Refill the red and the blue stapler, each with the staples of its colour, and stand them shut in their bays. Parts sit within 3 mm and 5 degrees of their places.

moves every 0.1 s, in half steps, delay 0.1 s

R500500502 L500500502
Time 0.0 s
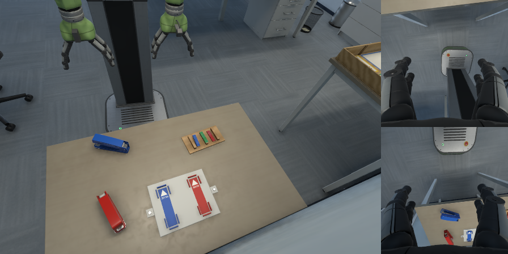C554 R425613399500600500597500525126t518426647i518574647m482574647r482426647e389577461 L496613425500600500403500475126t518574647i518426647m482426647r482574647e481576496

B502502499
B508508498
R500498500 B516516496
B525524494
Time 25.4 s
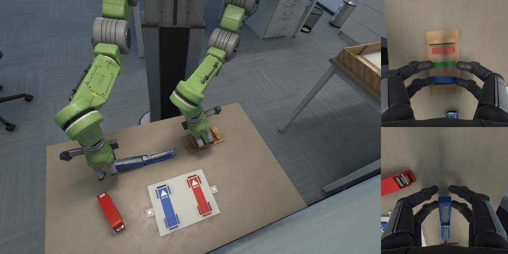C554 R452651319502600501462500592010t518485643i518512643m482520646r482481646e452585396 L530654357532594512535500407040t518528631i518472631m482470632r482530632e542597420

Rt500519489i500474482m500457473 Lm500507498r500493498
Rt500510495i500486492m500464481r500535480 Lm500507497r500493497
Rt500504498i500494498m500473487r500527487 Lm500508497r500492497
Rt500497501i500503502m500482493r500518493 L498494502500502500500
Rt500491503i500512505m500491497r500508497 L496486500498504500500m500509497
Rt500487505i500517507m500498500r500501500 L488478493498516504500r500491497
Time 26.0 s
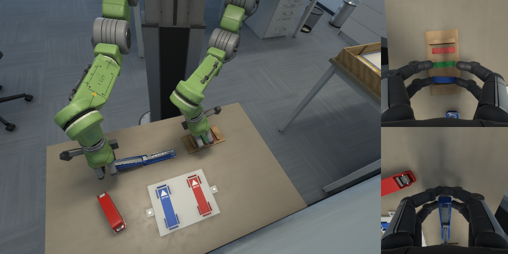C554 R452651319502600501462500592000t518491641i518503639m482520645r482482646e452585396 L530654357532594512535500406040t518528631i518472631m482470631r482530631e542597420

Rt500497502i500505503m500488496r500511496 L479470486496532506500m500509496r500491496
Rt500515494i500481490m500470486r500530486 L473472482495544508500m500510496
Rt500529484i500463475m500456473r500544472 L469476482493550508500r500490496
Ri500469478m500457473e500502498 L465482479492554505500m500511496e497494510
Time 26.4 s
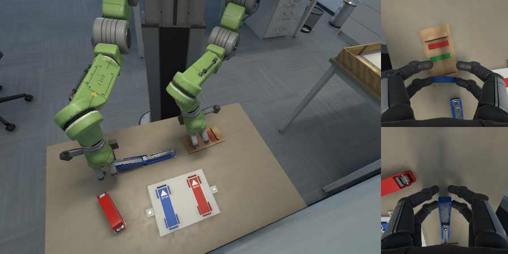C554 R452651320502600501462500592007t518487643i518510642m482519646r482481646e452585396 L526649354530595504516499401040t518528631i518472631m482470631r482530631e541596421

Rt500514492i500481488m500461477r500539477 L464484477492554503500r500489496
Rt500507496i500490495m500469484r500531484 L464488477492554501500
Rt500500499i500499500m500477490r500523490 L464490475490554499500m500512495r500488495
Rt500494502i500507504m500487495r500514495 L464492475490554497500
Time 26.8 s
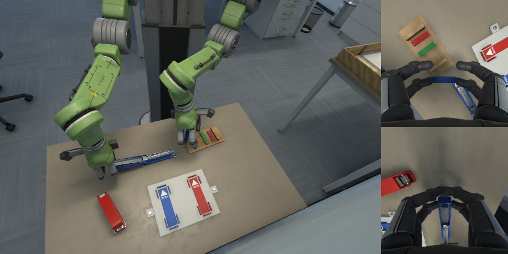C554 R452651320502600501462500592000t518492640i518502638m482519645r482482645e452585396 L518646349526596488478494403040t518528631i518472631m482470631r482530631e541595423

Rt500488504i500516507m500497499r500503499 L464492475490552495500
Rt500488505i500517507m500498500r500502500 L464494477488552493500m500513495r500487495
Rt500505498i500494496m500479491r500521491 L464496477487552491500
Rt500523489i500470482m500462480r500537480 L462498477487552489500m500514494
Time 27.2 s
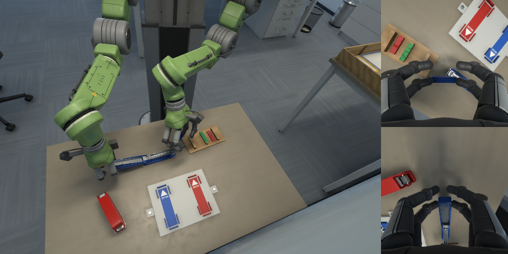C554 R452651319502600501462500592017t518481644i518515644m482521646r482480646e452585396 L510645343522593472443489419040t518528631i518472631m482470631r482530631e540596424

Rt500529484i500462474m500456472r500544472 L462498475487550487500r500486495
Rt500518490i500475484m500457474r500543473 L464502477487548485500r500486494
Rt500510494i500486492m500465481r500535480 L464506477487546485500m500515494r500485494
Rt500504498i500495498m500473488r500527487 L468510478489536487500
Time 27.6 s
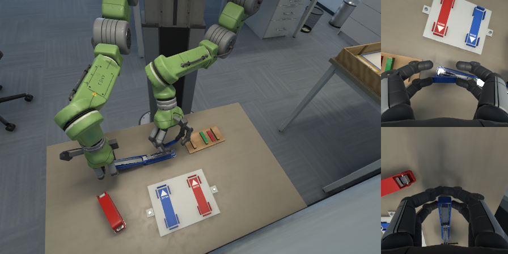C554 R452651320502600501462500592000t518492640i518502637m482519645r482482645e452585396 L503644338518589458419490442040t518528631i518472631m482470631r482530631e539597424

Rt500497501i500503502m500482493r500518493 L473518482492522493500m500516493
Rt500491504i500512506m500492498r500509498 L483518489496510498500r500484494
Rt500487505i500518507m500499500r500502500 L492516497r500484493
Rt500497501i500506502m500488496r500512496
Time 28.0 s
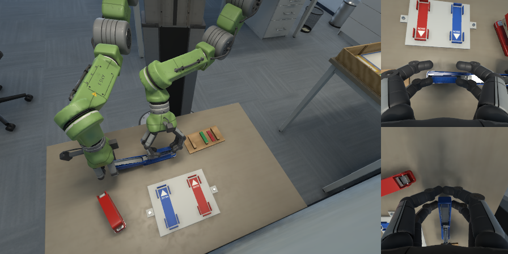C554 R452651320502600501462500592001t518488642i518505640m482520646r482481646e452585396 L496648333515585449408494462040t518528631i518472631m482470631r482530631e537597423

Rt500515493i500481490m500470486r500530486 L502502502m500517493r500483493
Rt500529484i500463475m500456473r500544472 Lm500517492
Ri500468479m500457473r500543472 Lm500518492
Rt500513493i500481488m500461477r500539476 Lr500482492
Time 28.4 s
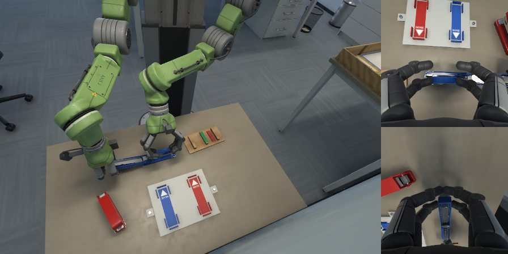C554 R452651320502600501462500592000t518492640i518503638m482519646r482482646e452585396 L496649333515585449407493463040t518528631i518472631m482470631r482530631e537598423

Rt500507497i500490495m500469484r500531484
Rt500501500i500499500m500477490r500523490 Lm500519492r500481492
Rt500494502i500507504m500487495r500513495 Lm500519491
Rt500488504i500516507m500497499r500503499 Lr500481492
Rt500488504i500516506m500498499r500502499 Lm500520491r500480491
Rt500501499i500499499m500484494r500516494
